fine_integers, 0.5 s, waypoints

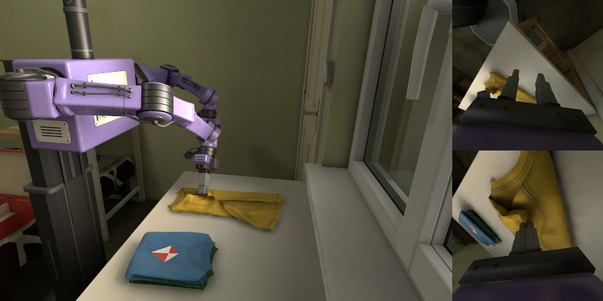R 405 51 799, 2 -53 -85, 24 83 -51, 4. L 362 278 883, 1 -26 -97, 84 53 -13, 36. Base. Camera 651 -794 1258, -18 93 -33, 98 19 1
40529,5072,79942,3411,29179,-8278,364,36181,27751,88340,14281,26249,-3417,3604,0,0,0

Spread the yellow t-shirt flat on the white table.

40518,5287,80182,3415,29207,-8201,3164,36505,27716,88329,14398,26193,-3430,3604,-1,0,3
